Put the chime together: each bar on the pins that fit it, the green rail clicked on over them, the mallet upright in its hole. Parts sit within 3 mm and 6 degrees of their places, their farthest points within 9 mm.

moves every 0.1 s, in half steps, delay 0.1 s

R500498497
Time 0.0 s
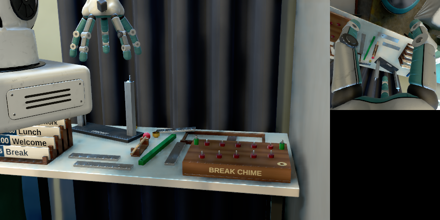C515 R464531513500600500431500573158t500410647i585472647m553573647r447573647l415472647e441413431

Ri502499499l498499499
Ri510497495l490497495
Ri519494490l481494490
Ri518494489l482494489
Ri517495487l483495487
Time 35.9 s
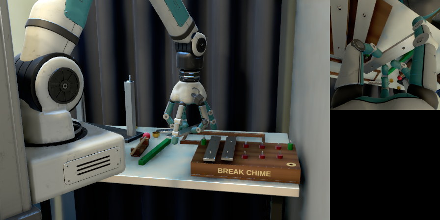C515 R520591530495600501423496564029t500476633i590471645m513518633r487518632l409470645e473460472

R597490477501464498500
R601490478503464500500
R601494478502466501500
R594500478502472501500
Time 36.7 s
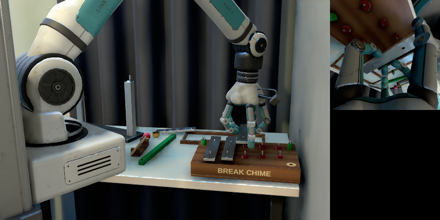C515 R557593522494600501403494523030t500476633i589471645m514517633r486518633l409470645e494472474

R498516499
hold
hold
R500498497
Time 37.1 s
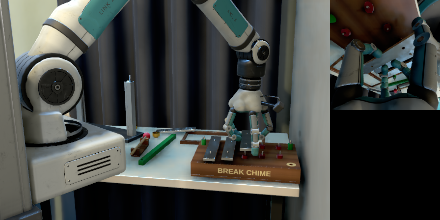C515 R558596522494600501403494522030t500476633i589471645m514517633r486518633l409470645e494472474

hold
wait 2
R497506498500502497500
R496514499499504494500
R497516498
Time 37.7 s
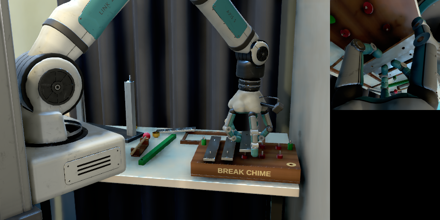C515 R557598522496600501403495523030t500476633i589471645m514517633r486518633l409470645e494472474

R500512497500500497500
R500510497
R498510499
R498510499
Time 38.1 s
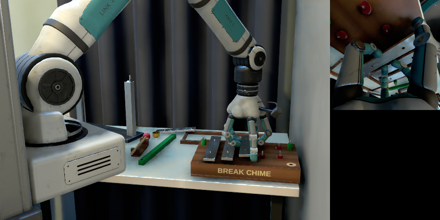C515 R557601522497600501403497523030t500476633i589471645m514517633r486518633l409470645e495473475

R498508499
hold
R500500497
hold
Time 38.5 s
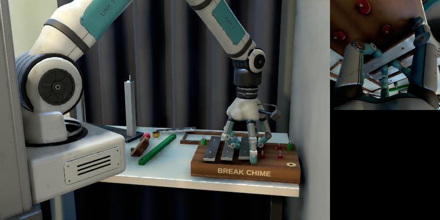C515 R557602522497600501403497523030t500476633i590471645m514517633r486518633l409470645e495474476

Rm501489493r499490495
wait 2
R492498497
R486498495t500515488m499488493r500489494
R479500494
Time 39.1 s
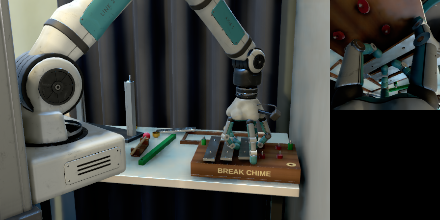C515 R556602522498600501403498523031t500475633i589470645m515517633r486518633l409470645e495473476

R473500492
R472500491m498488493r501489494
R472500491
R473500492t500516488
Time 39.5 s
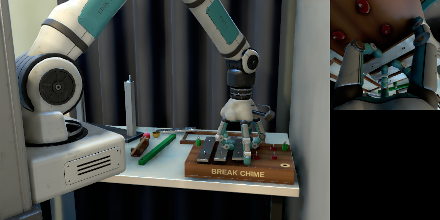C515 R552602521498600501403498523031t500475633i589470645m515517633r486517633l409470645e493472475

R473500492
R472500491
R472500491
R472500491
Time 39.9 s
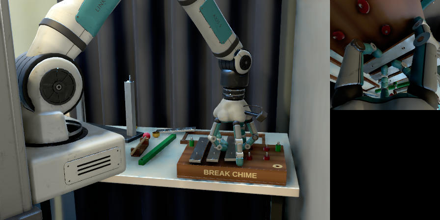C515 R546602519498600501403498523031t500475633i589470645m515517633r486517633l409470645e489469474

R473500492
R478498493
R482500494
R488500496
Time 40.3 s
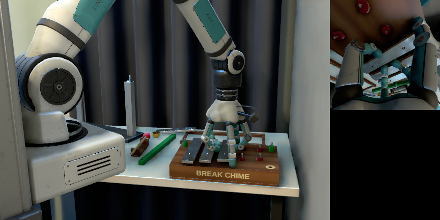C515 R542602518498600501403498523031t500475633i589470645m515517633r486517633l409470645e487467473

hold
R501500498
R506500499
hold
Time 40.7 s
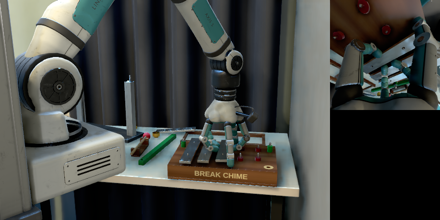C515 R542603518497600501403497523031t500475633i590471645m515518633r486518633l409471645e487467473

hold
R501498498
hold
hold
R501500498t500512491m497492495r502492495
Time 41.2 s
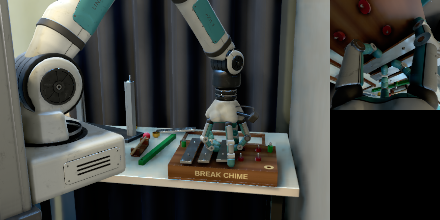C515 R542602518497600501403497523031t500475633i590471645m515518633r486518633l409471645e487467473

Rt500504497m499497498r500497498
Rt500499500m501500500r500501500
Rm501500500
Rt500498501m501501500r499501500
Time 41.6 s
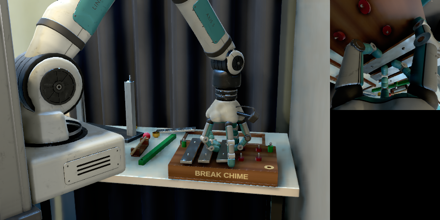C515 R542602518498600501403497523032t500474633i590471645m515518633r486518633l409471645e488467473

Rt500499500m501501500
Rt500497500m502503500r498502500
Rt500498500r498502500
Rt500499500
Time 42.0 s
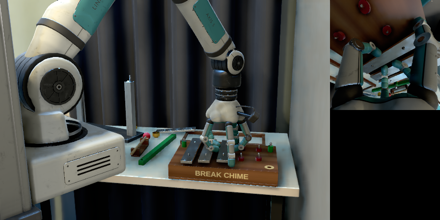C515 R542602518497600501403497523037t500472633i590471645m517520633r484520633l409471645e488467473

hold
Rr499501500
hold
Rr499501500
hold
Rm501501500r500501501
R500498497
R500484497r500501501
R498468499500502500500
R497448500500510500500t500501500i509497495m499500500r500501500l492497495
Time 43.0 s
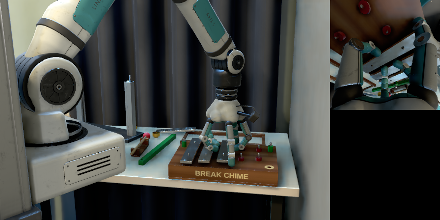C515 R542601518497600501403497523039t500472633i590471645m518521633r483521633l409471645e487467473

R496436509500518500500t500499500i513496492m500502500r499502500l487496492
R484444541500528497500i513496492r500502499l484495489
R471464576500538497500i511496492m500501500r500501499l488496491
R461486596500546497500i509497494l491497493
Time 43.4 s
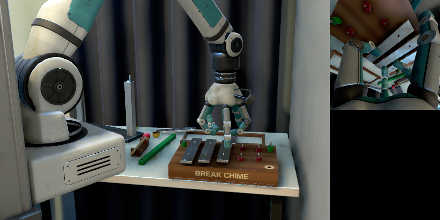C515 R541590522498600501407498536041t500471633i601467638m517523633r483523633l397467638e482463471

R459504602500550497500i507498495l494498495
R461514603501554498500i505498496
R462518601502558497500i503499497
R460520600502562497500
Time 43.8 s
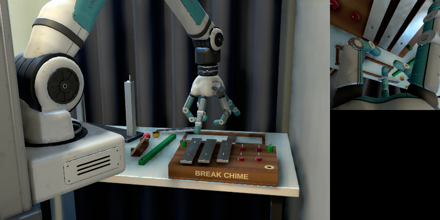C515 R532590544501600500426500567041t500471633i611464631m517523633r483523633l388464630e479467481

R460520600504562495500
R460520600504560495500
R460518600505560496500
R462520601505558496500
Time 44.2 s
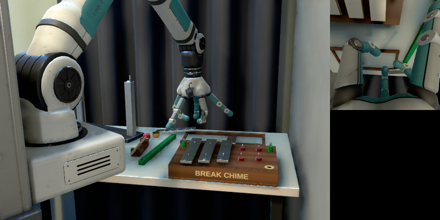C515 R523595569505600500468501595041t500471633i611464631m517523633r483523633l387464629e477477497

R463520600505554496500
R464520595505546496500
R466520589506540499500
R470518573506530499500
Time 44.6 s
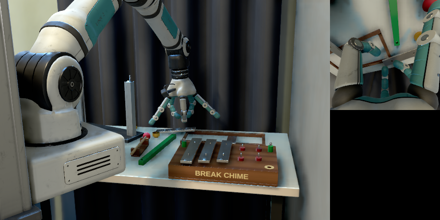C515 R516599588507600501501499600041t500471633i611464631m517523633r483523633l387464629e475487506

R478518556504520498500
R486520535501512498500
R492522517
R498514503502502501500
